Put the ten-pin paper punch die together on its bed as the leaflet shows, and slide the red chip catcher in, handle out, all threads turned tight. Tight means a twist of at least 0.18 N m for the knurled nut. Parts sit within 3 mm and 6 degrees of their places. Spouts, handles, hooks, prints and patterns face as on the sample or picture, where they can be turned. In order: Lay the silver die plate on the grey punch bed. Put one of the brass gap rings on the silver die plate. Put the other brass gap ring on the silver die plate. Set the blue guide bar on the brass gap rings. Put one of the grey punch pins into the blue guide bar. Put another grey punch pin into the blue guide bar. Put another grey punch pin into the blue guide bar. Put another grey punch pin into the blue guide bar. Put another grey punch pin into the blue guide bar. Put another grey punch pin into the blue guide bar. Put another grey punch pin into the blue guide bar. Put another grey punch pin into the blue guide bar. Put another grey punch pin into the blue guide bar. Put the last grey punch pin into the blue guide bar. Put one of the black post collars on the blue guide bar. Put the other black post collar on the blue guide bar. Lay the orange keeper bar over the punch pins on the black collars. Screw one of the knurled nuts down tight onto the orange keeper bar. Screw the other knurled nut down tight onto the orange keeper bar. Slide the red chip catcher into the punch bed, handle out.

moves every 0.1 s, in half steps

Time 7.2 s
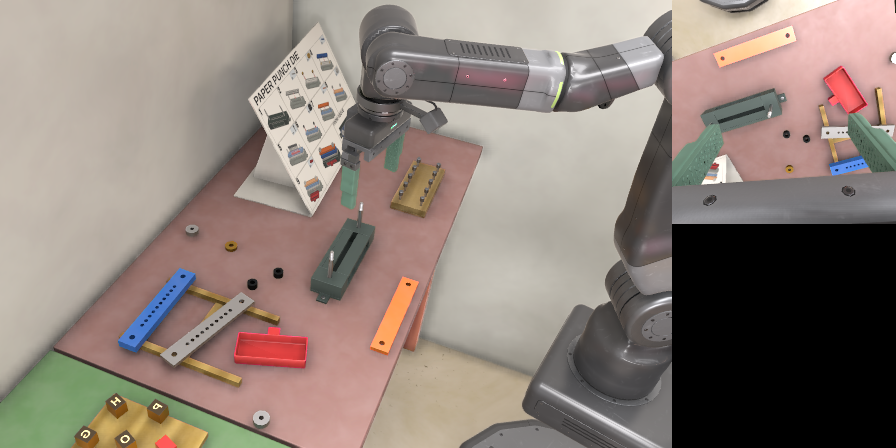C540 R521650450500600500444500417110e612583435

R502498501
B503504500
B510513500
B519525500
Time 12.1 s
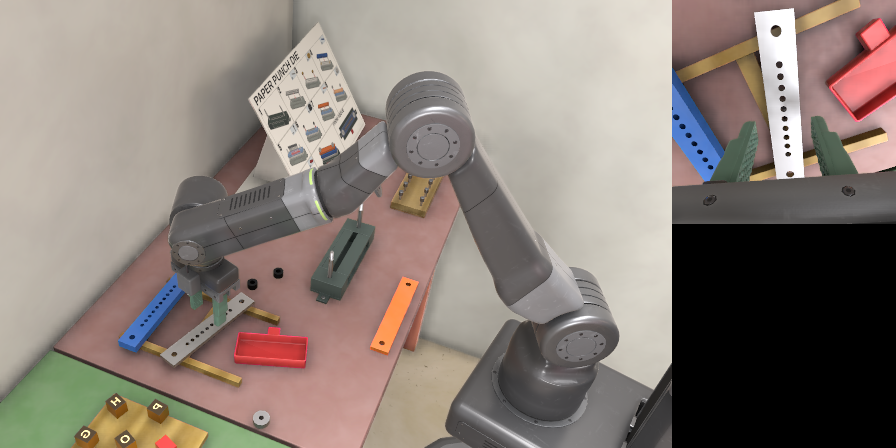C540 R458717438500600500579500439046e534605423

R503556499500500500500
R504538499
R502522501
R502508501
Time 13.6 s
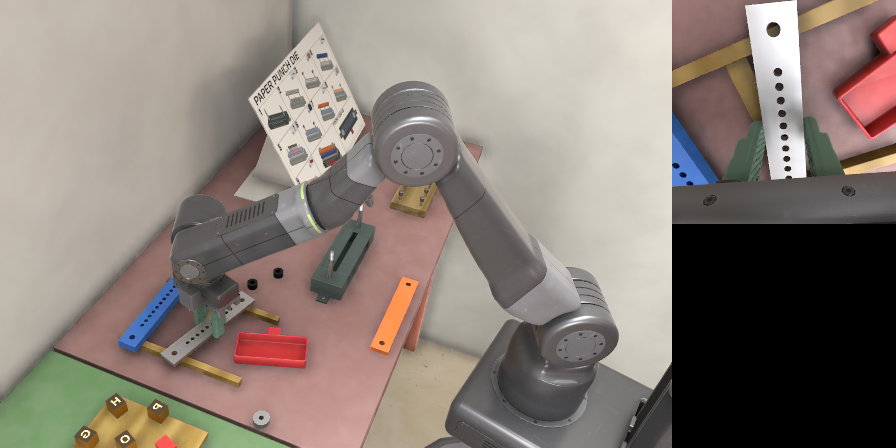C540 R458723438500600500579500439033e530608423

R531450526499496502500
R556442546499492502500
R572444560500490500500
R579454564501490498500
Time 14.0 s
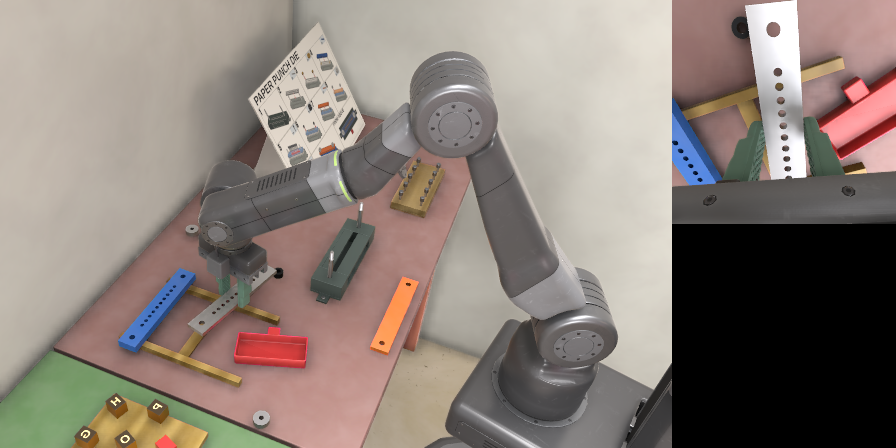C540 R470712448500600500583500444033e540599427

R582462568501488498500
R584464568500488500500
R586466569500490500500
R586468569500490500500
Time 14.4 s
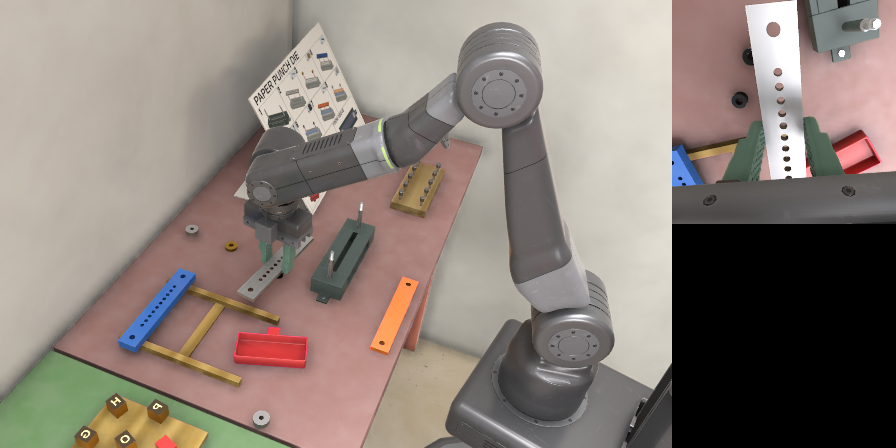C540 R488705463500600500587500451033e554592432

R583470570500488500500
R583472570500488500500
R585474571501488498500
R586478569503488499500
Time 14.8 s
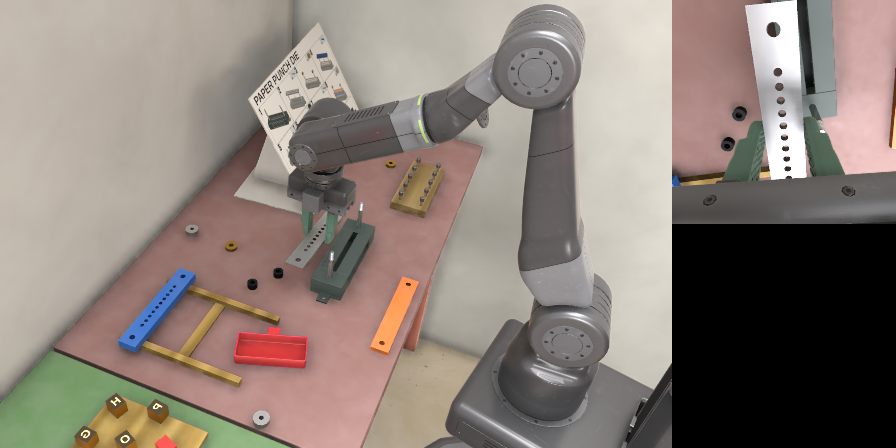C540 R505700478500600499591500459033e566587437

R579484564502490501500
R568492554500492500500
R541504534501494498500
R518514515
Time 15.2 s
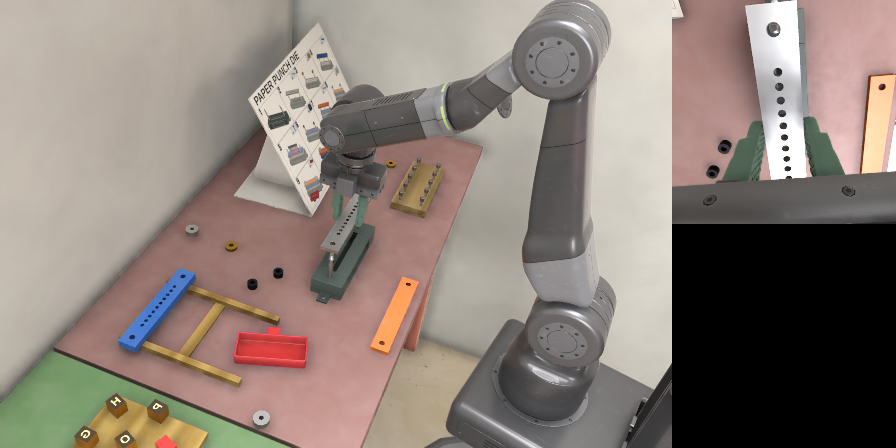C540 R517699487500600499593500464033e573585440

R505512504
hold
hold
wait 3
R499498497
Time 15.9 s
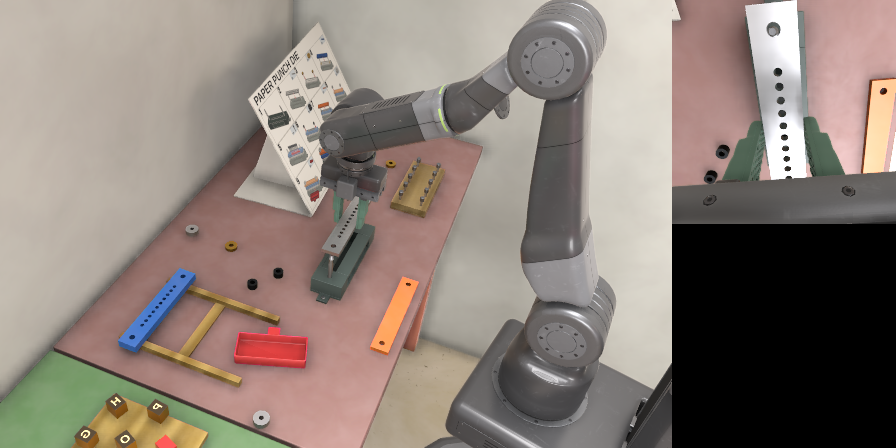C540 R517701488500600500593500464033e572585440

hold
R501498498
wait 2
R503500499
R503502499
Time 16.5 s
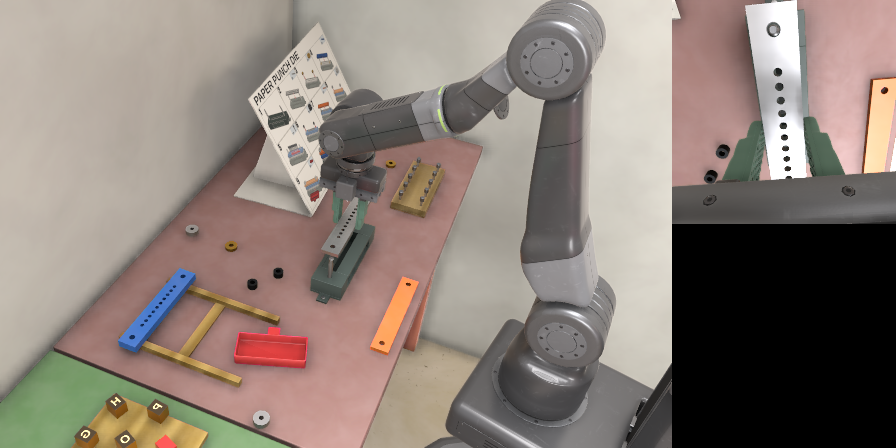C540 R517701488500600500593500464033e572585440

R501506498
R500508500
R502508501
R503508499
